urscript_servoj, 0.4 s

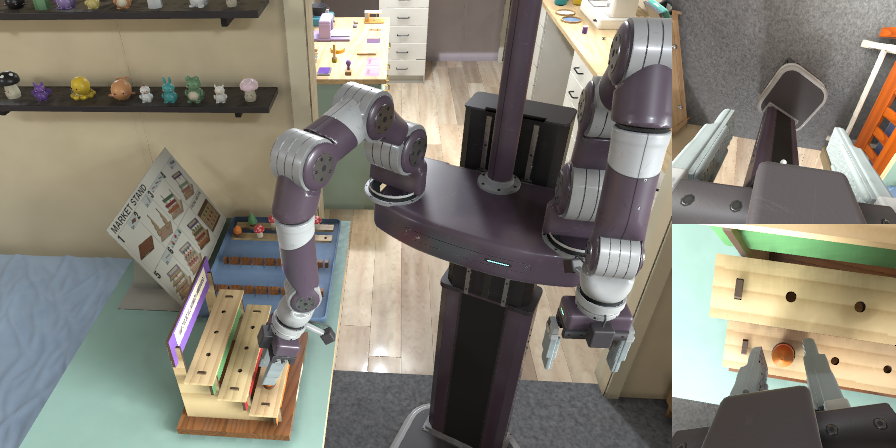R joints 9 44 42 95 38 -24 -1, 419 -302 119, 26 -30 -92, -72 -69 2, 38. L joints 17 2 27 136 -1 16 9, 269 252 312, 0 0 -100, 43 -90 0, 94. Torso joints 950. Base. Camera 999 246 1054, -69 -43 -59, -51 86 -4
servoj([0.1550, 0.7732, 0.7323, 1.6507, 0.6676, -0.4181, -0.0168]) # right
rq_move(153) # right
servoj([0.2951, 0.0275, 0.4750, 2.3670, -0.0124, 0.2738, 0.1650]) # left
rq_move(0) # left
set_torso([0.950])
set_base([0.000, 0.000, 0.0000])

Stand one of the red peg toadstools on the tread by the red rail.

servoj([0.2547, 0.5805, 0.8313, 1.8391, 0.6683, -0.4977, 0.1050]) # right
rq_move(145) # right
servoj([0.2936, 0.0284, 0.4746, 2.3657, -0.0124, 0.2747, 0.1663]) # left
set_base([0.000, 0.000, -0.0001])
